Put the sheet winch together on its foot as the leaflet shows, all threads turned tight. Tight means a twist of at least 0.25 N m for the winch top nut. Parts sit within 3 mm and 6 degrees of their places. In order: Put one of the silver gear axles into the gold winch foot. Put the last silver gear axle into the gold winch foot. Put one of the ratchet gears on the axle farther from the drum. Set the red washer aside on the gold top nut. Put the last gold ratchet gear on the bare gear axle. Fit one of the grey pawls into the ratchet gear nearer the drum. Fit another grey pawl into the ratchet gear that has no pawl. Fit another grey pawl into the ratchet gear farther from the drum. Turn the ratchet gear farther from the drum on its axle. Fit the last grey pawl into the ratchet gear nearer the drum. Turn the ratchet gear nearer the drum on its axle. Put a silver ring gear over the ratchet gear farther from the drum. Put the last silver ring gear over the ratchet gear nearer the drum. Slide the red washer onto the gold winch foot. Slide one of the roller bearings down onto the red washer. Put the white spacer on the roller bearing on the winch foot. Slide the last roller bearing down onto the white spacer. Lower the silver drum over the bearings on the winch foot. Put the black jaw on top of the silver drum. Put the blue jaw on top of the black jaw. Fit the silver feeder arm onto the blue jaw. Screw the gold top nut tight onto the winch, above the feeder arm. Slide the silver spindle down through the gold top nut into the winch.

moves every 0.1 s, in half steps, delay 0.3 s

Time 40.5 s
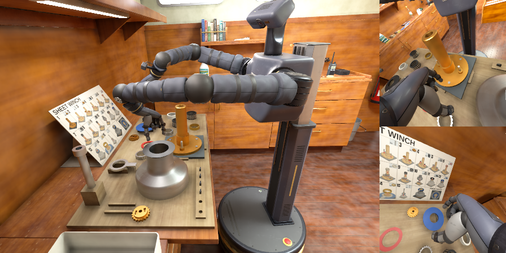C526 R441579491491599488423501564046t515505624i516588625m506544574r490540566l479539559e506528550 L459597431510598483443491418046t515495624i515412625m507456574r490460565l479461559e509539393

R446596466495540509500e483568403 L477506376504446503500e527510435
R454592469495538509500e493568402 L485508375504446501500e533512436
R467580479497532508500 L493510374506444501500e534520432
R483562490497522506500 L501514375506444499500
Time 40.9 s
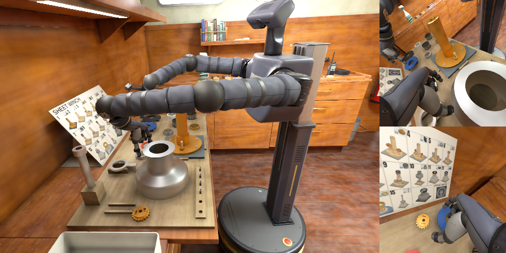C526 R428600484482598488445500583046t515505624i516588625m506544574r490540566l479539559e501541531 L453598405514599490479493403046t515495624i515412625m507456574r490460566l479461559e515541379

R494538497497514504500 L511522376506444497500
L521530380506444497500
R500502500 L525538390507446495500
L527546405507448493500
